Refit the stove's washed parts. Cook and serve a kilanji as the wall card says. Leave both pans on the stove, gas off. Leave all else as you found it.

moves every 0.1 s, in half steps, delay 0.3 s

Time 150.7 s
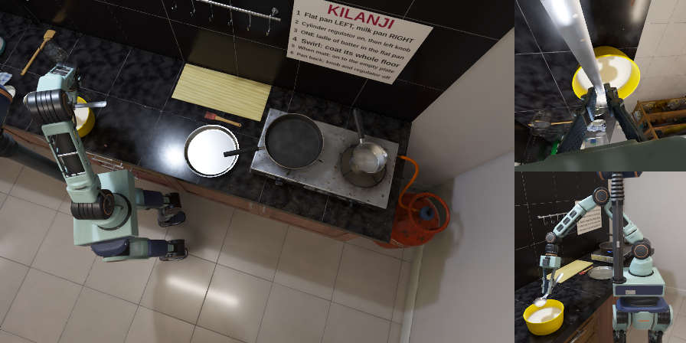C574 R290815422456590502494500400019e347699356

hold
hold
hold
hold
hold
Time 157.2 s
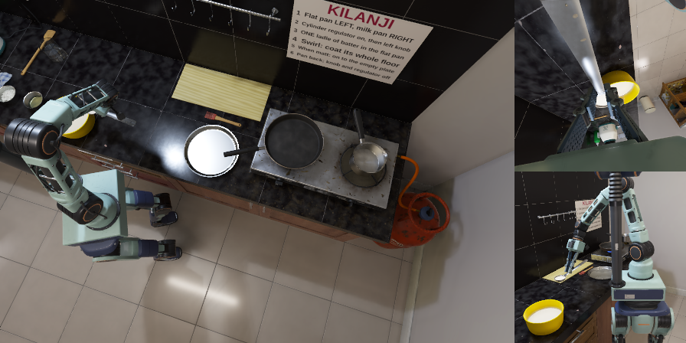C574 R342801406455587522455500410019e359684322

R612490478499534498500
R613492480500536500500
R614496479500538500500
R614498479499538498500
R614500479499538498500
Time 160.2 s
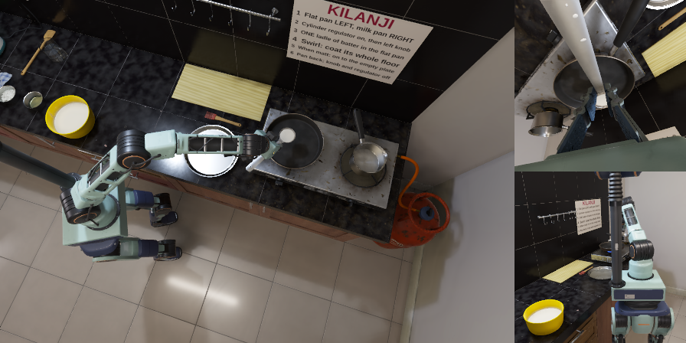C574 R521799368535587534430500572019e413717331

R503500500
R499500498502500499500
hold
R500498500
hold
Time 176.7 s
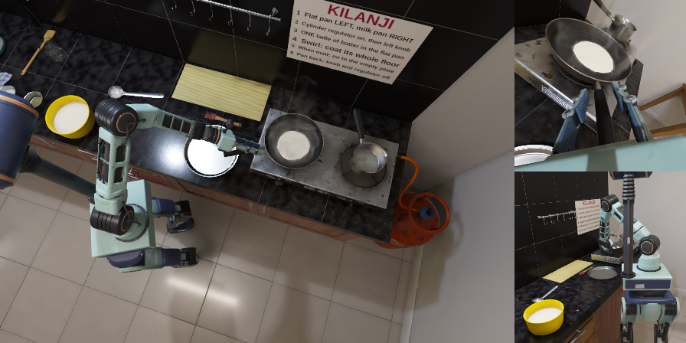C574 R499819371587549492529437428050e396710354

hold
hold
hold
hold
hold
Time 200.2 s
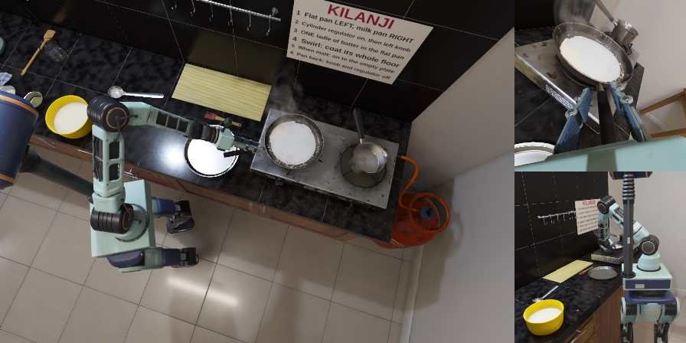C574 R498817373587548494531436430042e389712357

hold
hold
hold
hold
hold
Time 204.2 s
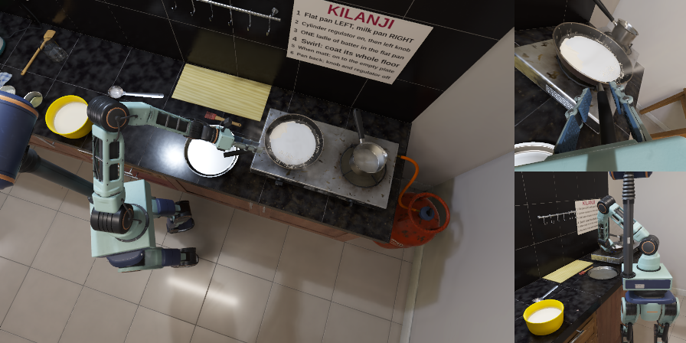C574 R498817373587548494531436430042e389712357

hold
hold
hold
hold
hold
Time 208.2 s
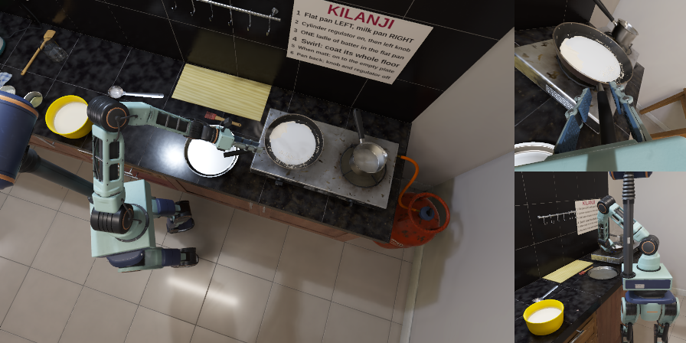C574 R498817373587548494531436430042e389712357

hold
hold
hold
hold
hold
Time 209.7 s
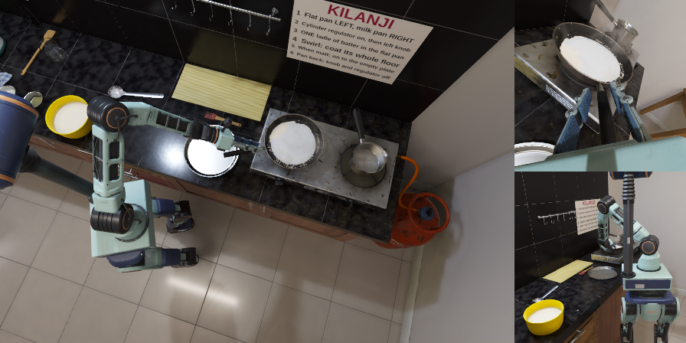C574 R498817373587548494531436430042e389712357

hold
hold
hold
hold
hold
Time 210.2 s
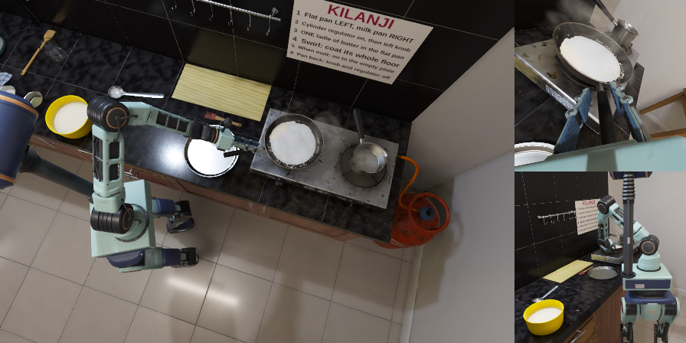C574 R498817373587548494531436430042e389712357

hold
hold
hold
hold
hold
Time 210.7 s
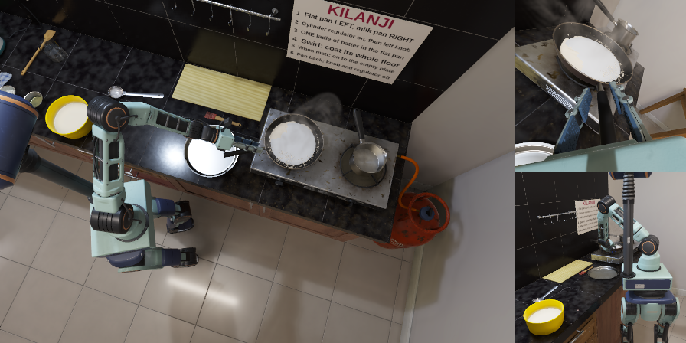C574 R498817373587548494531436430042e389712357

hold
hold
hold
hold
hold
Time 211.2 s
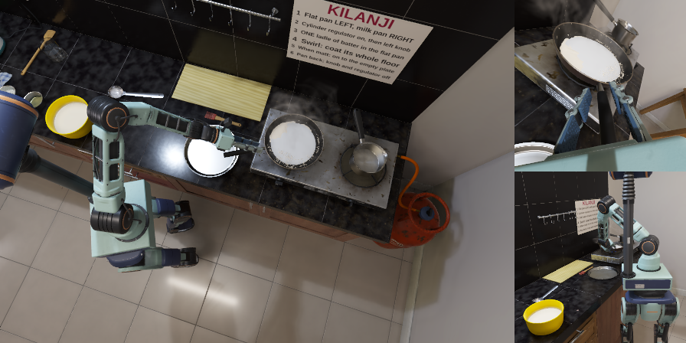C574 R498817373587548494531436430042e389712357

hold
hold
hold
hold
hold
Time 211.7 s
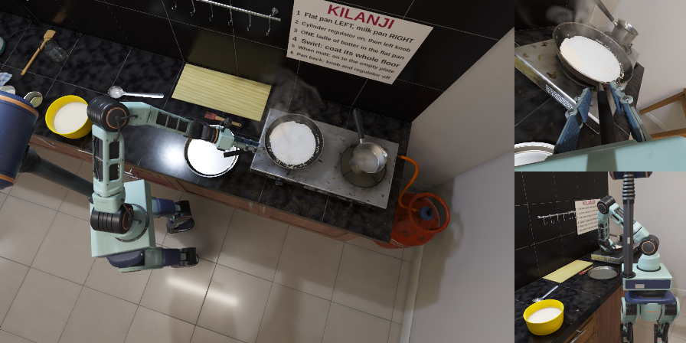C574 R498817373587548494531436430042e389712357

hold
hold
hold
hold
hold
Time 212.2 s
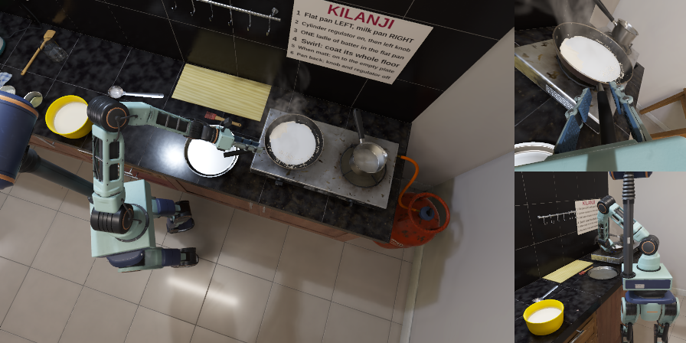C574 R498817373587548494531436430042e389712357

hold
hold
hold
hold
hold
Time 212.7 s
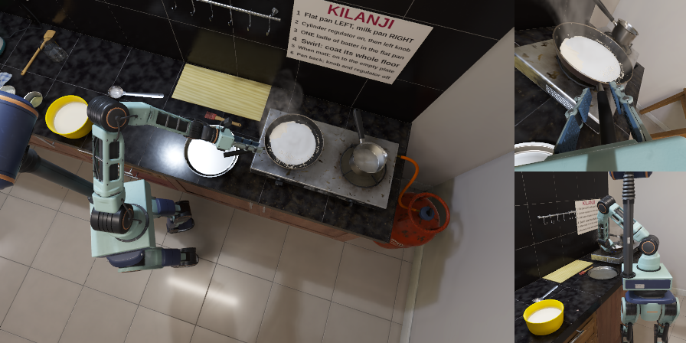C574 R498817373587548494531436430042e389712357

hold
hold
hold
hold
hold
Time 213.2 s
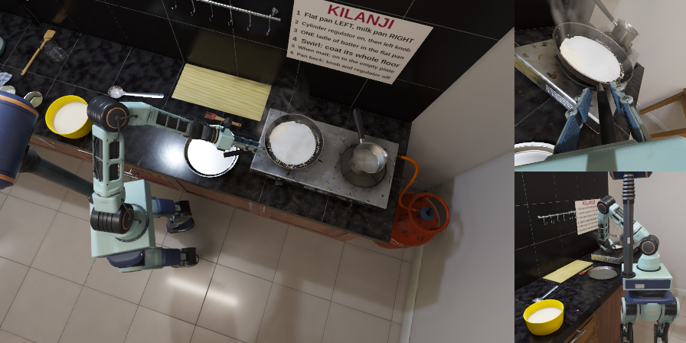C574 R498817373587548494531436430042e389712357

hold
hold
hold
hold
hold
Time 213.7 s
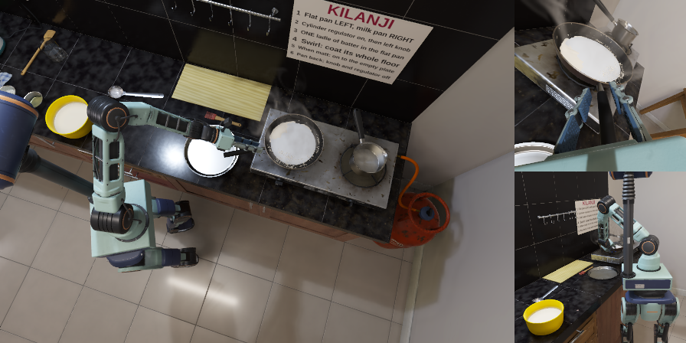C574 R498817373587548494531436430042e389712357

hold
hold
hold
hold
hold
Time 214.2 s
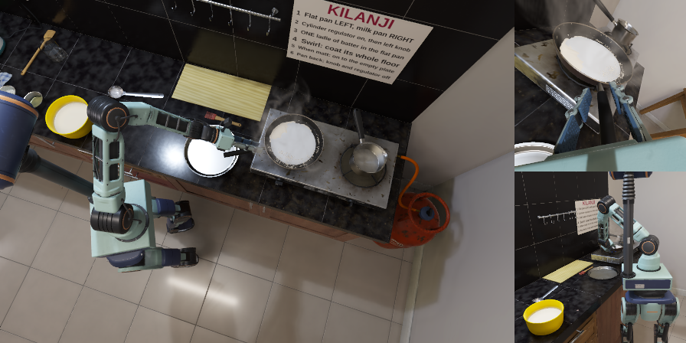C574 R498817373587548494531436430042e389712357

hold
hold
hold
hold
hold
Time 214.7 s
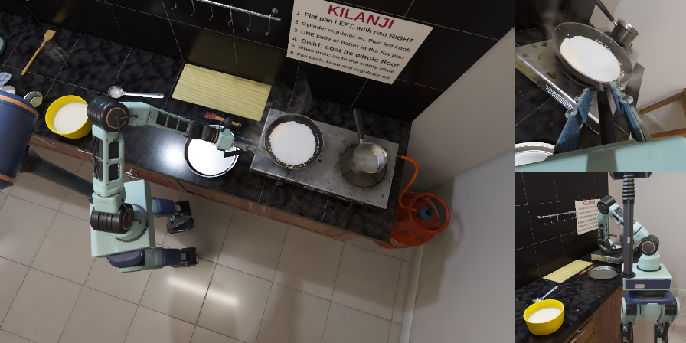C574 R498817373587548494531436430042e389712357

hold
hold
hold
hold
hold
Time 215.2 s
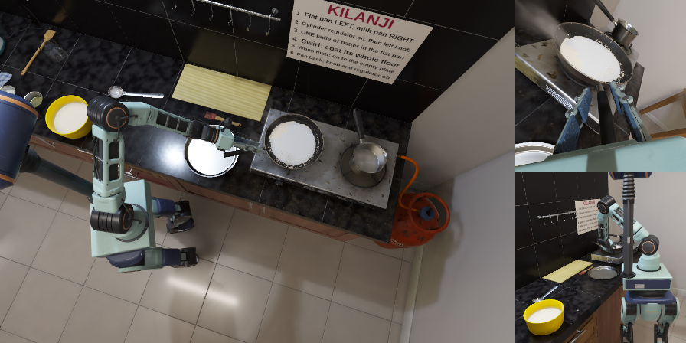C574 R498817373587548494531436430042e389712357

hold
hold
hold
hold
hold
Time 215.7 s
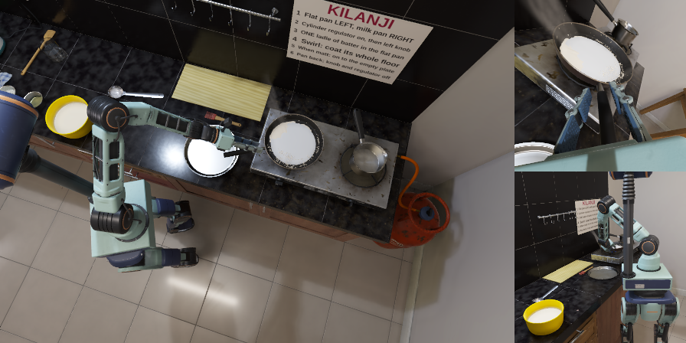C574 R498817373587548494531436430042e389712357

hold
hold
hold
hold
hold
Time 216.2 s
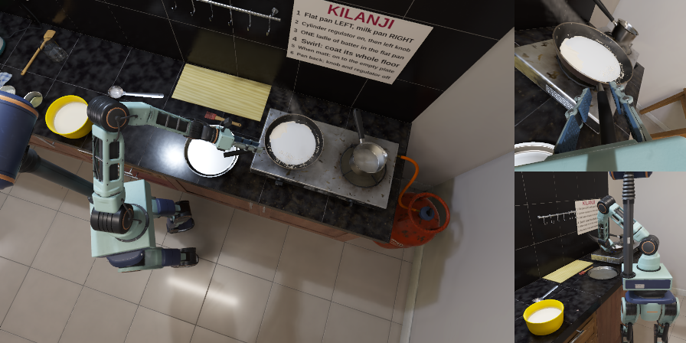C574 R498817373587548494531436430042e389712357

hold
hold
hold
hold
hold
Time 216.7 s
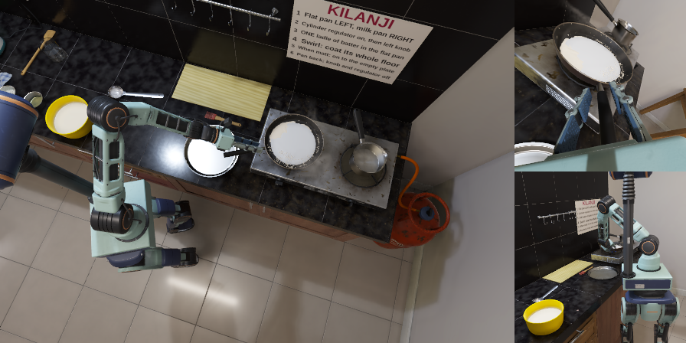C574 R498817373587548494531436430042e389712357

hold
hold
hold
hold
hold
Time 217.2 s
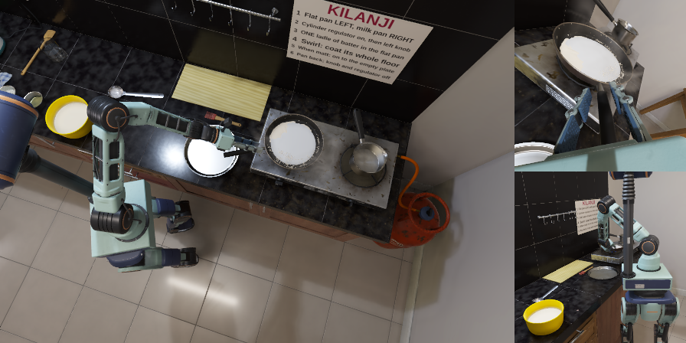C574 R498817373587548494531436430042e389712357

hold
hold
hold
hold
hold
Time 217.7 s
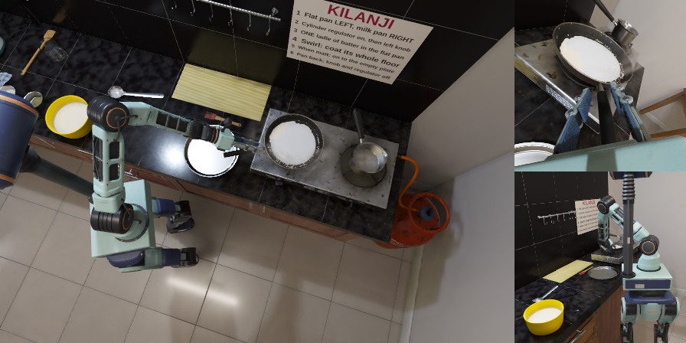C574 R498817373587548494531436430042e389712357

hold
hold
hold
hold
hold
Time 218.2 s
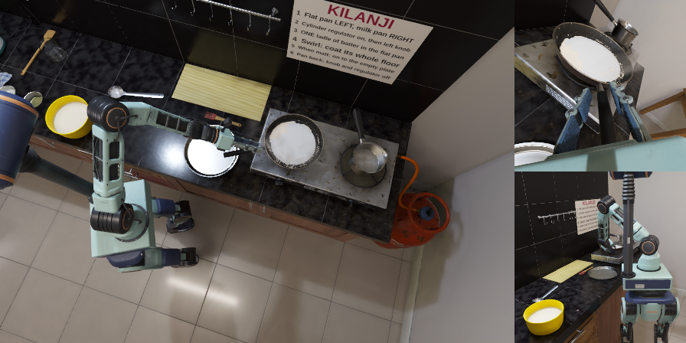C574 R498817373587548494531436430042e389712357

hold
hold
hold
hold
hold
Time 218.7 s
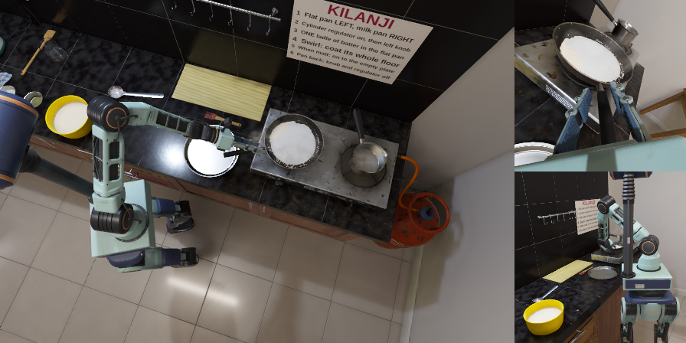C574 R498817373587548494531436430042e389712357

hold
hold
hold
hold
hold
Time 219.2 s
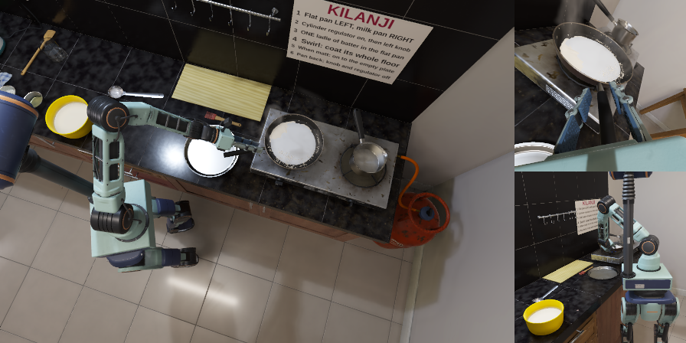C574 R498817373587548494531436430042e389712357

hold
hold
hold
hold
hold
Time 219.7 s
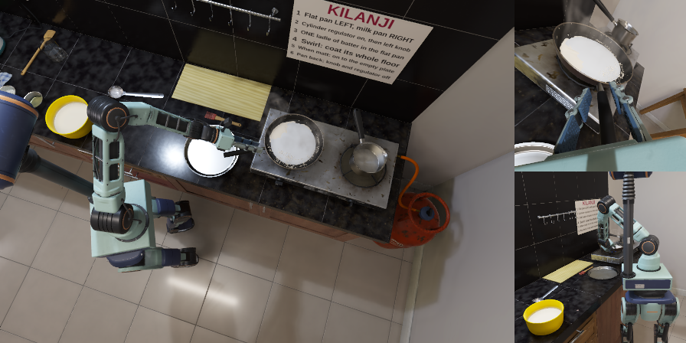C574 R498817373587548494531436430042e389712357

hold
hold
hold
hold
hold
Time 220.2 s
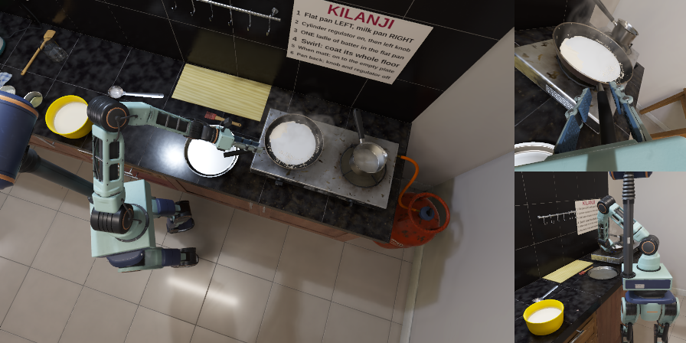C574 R498817373587548494531436430042e389712357

hold
hold
hold
hold
hold
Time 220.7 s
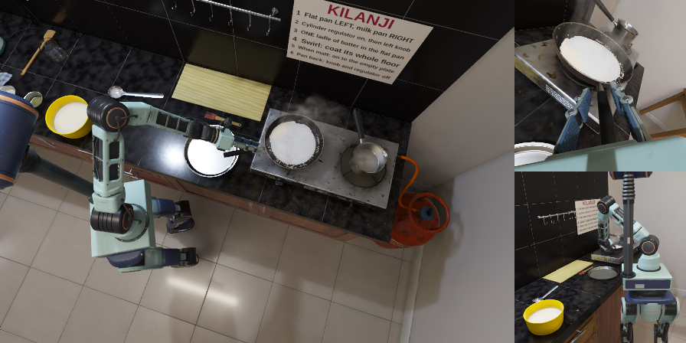C574 R498817373587548494531436430042e389712357

hold
hold
hold
hold
hold
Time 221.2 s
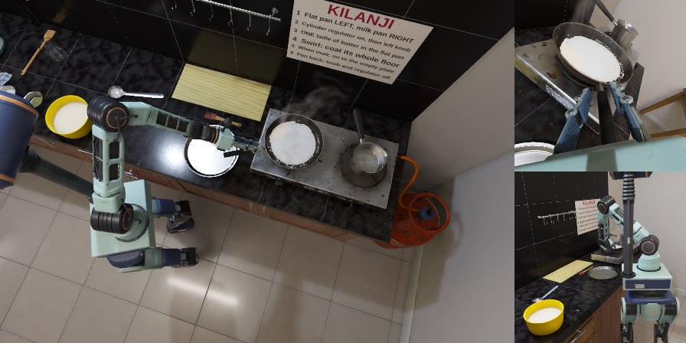C574 R498817373587548494531436430042e389712357

hold
hold
hold
hold
hold
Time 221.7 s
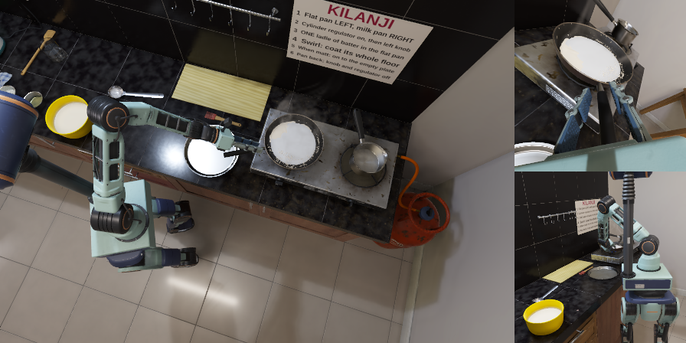C574 R498817373587548494531436430042e389712357

hold
hold
hold
hold
hold
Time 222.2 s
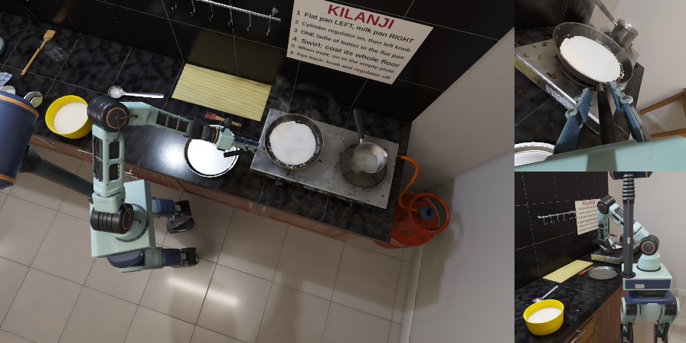C574 R498817373587548494531436430042e389712357

hold
hold
hold
hold
hold
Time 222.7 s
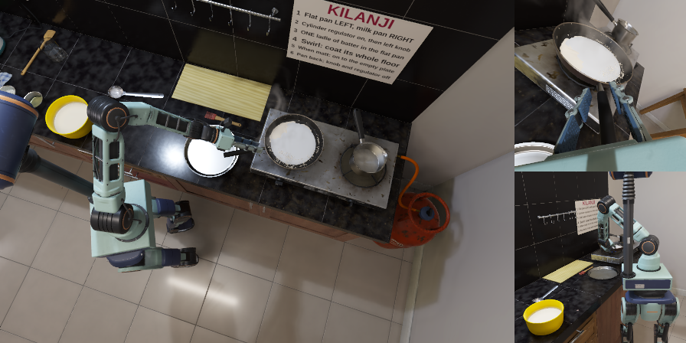C574 R498817373587548494531436430042e389712357

hold
hold
hold
hold
hold
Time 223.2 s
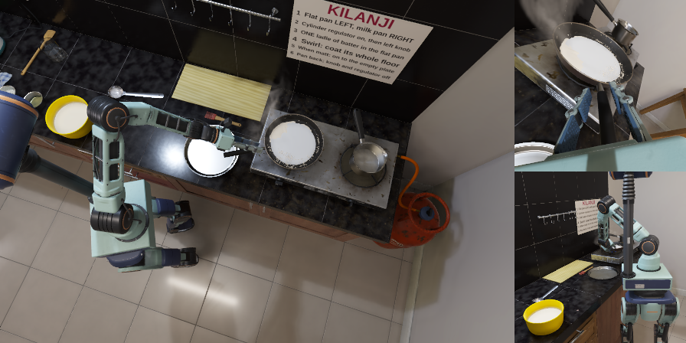C574 R498817373587548494531436430042e389712357

hold
hold
hold
hold
hold
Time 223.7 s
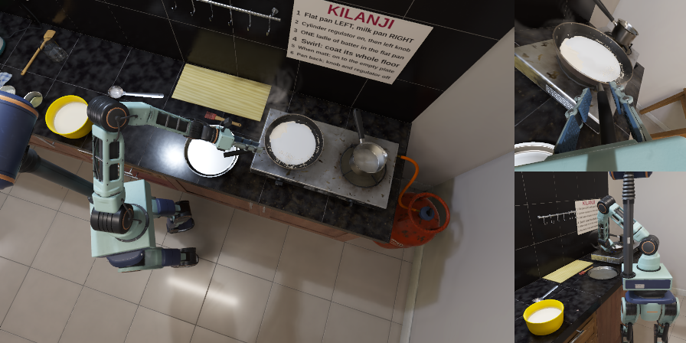C574 R498817373587548494531436430042e389712357

hold
hold
hold
hold
hold
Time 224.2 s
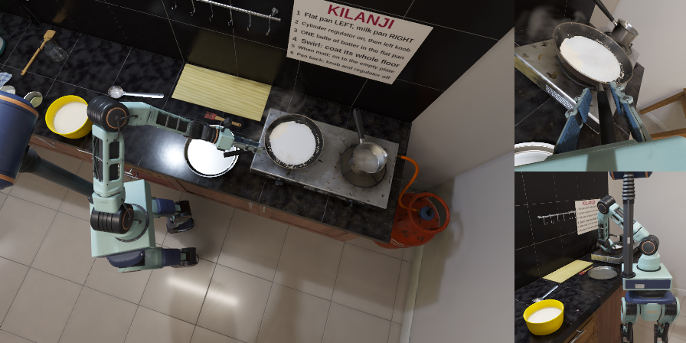C574 R498817373587548494531436430042e389712357

hold
hold
hold
hold
hold
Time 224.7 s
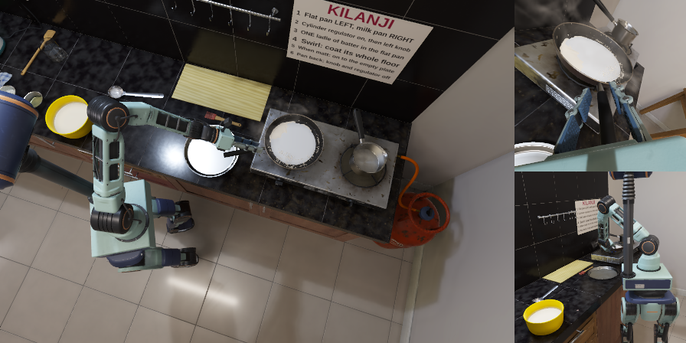C574 R498817373587548494531436430042e389712357

hold
hold
hold
hold
hold
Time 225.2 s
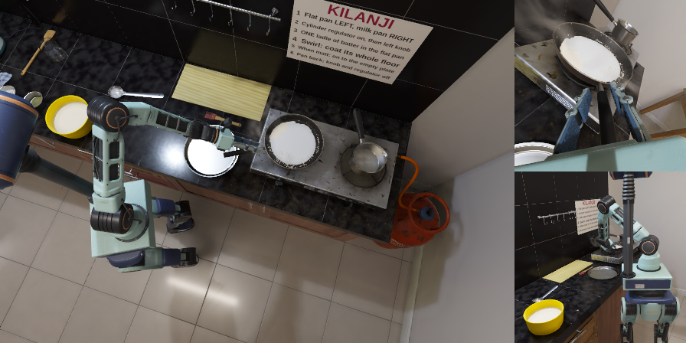C574 R498817373587548494531436430042e389712357

hold
hold
hold
hold
hold
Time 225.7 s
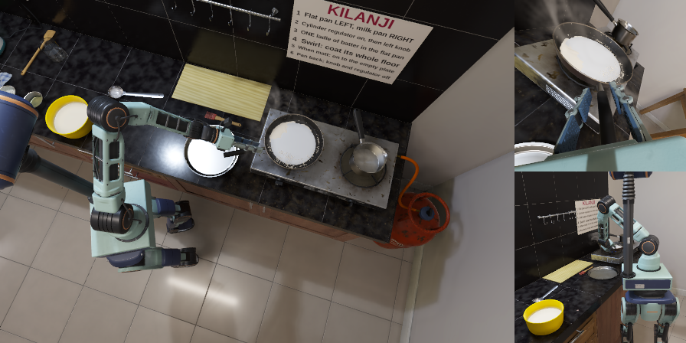C574 R498817373587548494531436430042e389712357

hold
hold
hold
hold
hold
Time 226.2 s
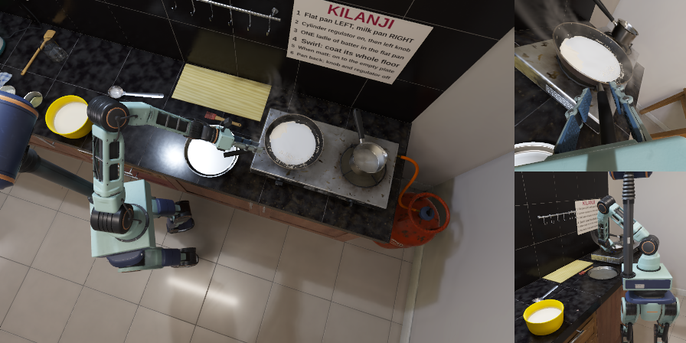C574 R498817373587548494531436430042e389712357

hold
hold
hold
hold
hold
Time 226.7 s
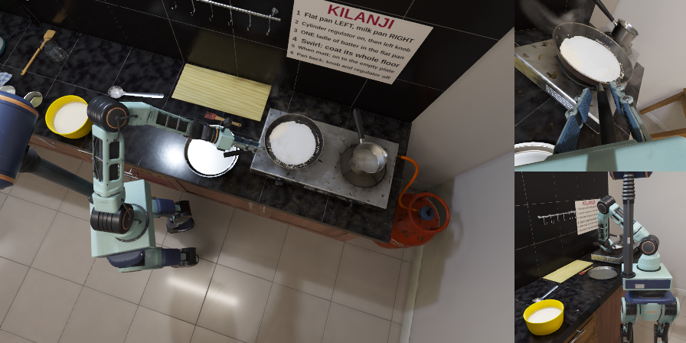C574 R498817373587548494531436430042e389712357

hold
hold
hold
hold
hold
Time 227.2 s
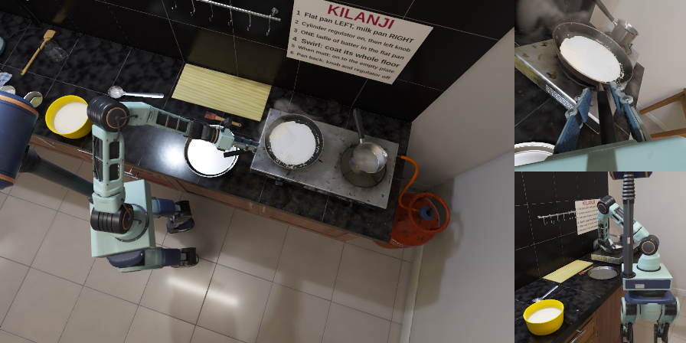C574 R498817373587548494531436430042e389712357

hold
hold
hold
hold
hold
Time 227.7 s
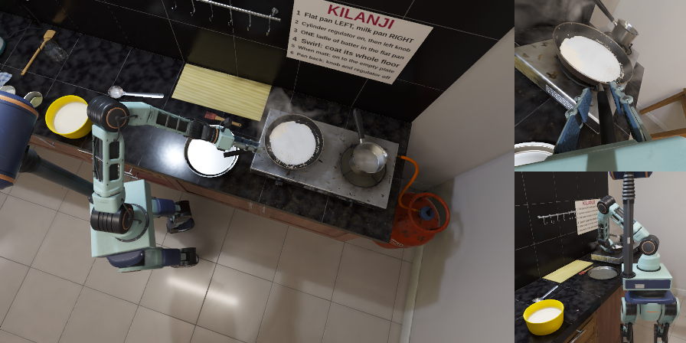C574 R498817373587548494531436430042e389712357

hold
hold
hold
hold
hold
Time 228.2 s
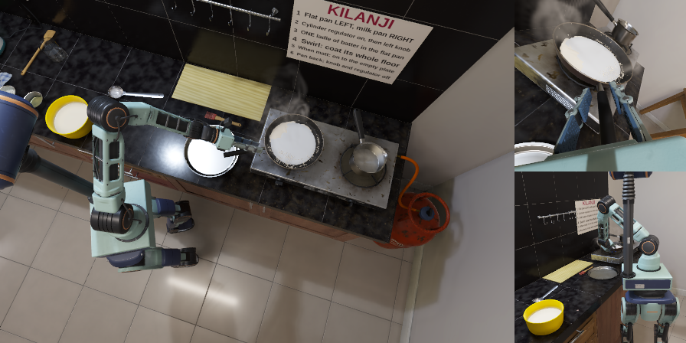C574 R498817373587548494531436430042e389712357

hold
hold
hold
hold
hold
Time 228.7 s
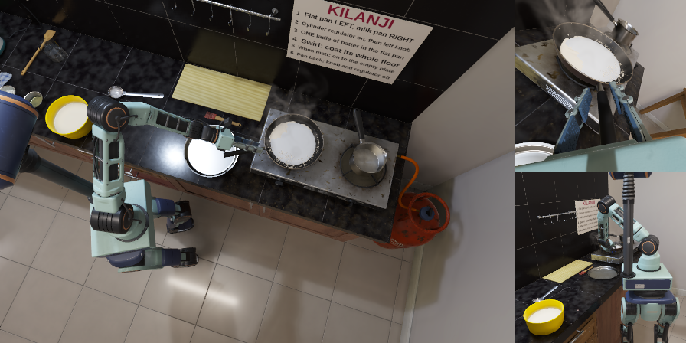C574 R498817373587548494531436430042e389712357

hold
hold
hold
hold
hold
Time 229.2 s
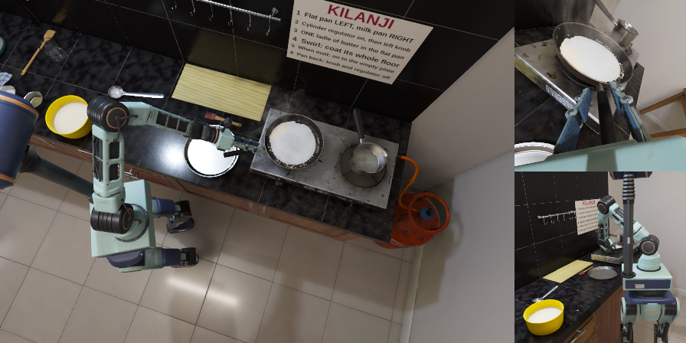C574 R498817373587548494531436430042e389712357

hold
hold
hold
hold
hold
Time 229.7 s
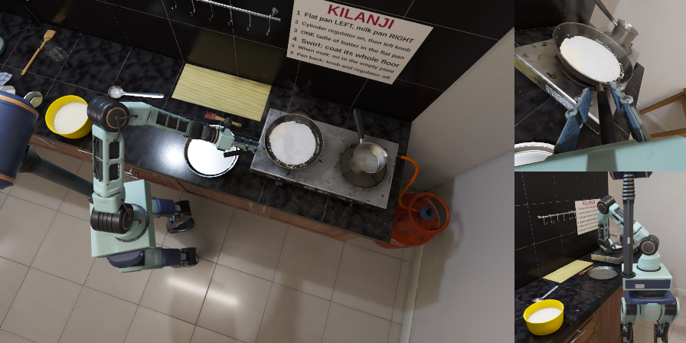C574 R498817373587548494531436430042e389712357

hold
hold
hold
hold
hold
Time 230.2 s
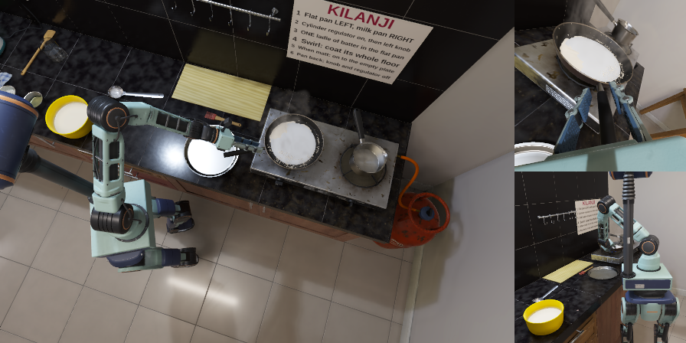C574 R498817373587548494531436430042e389712357

hold
hold
hold
hold
hold
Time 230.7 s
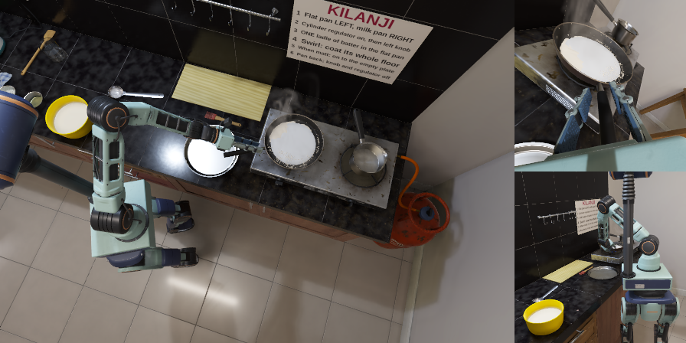C574 R498817373587548494531436430042e389712357

hold
hold
hold
hold
hold
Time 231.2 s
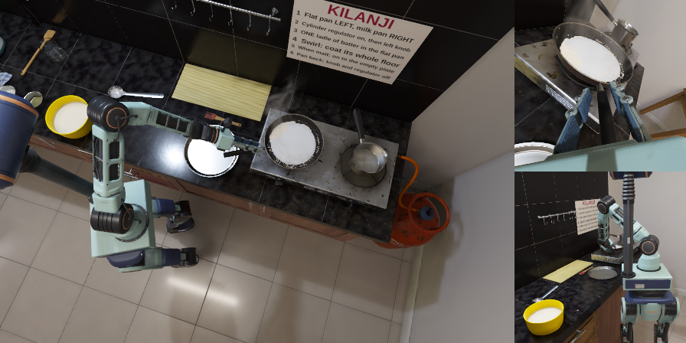C574 R498817373587548494531436430042e389712357

hold
hold
hold
hold
hold
